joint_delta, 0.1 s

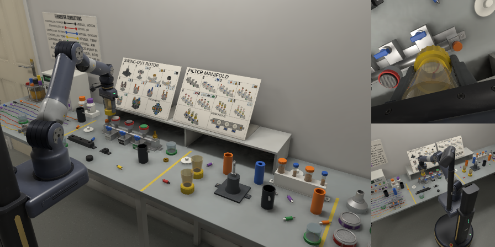R joints -18 47 66 0 67 -153, 576 170 166, -1 0 -100, 15 99 0, 58. Torso joints 576. Base. Camera -588 -1071 853, 76 48 -43, 53 -85 -1

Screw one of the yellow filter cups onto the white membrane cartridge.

R518511489497494378490 B500500500
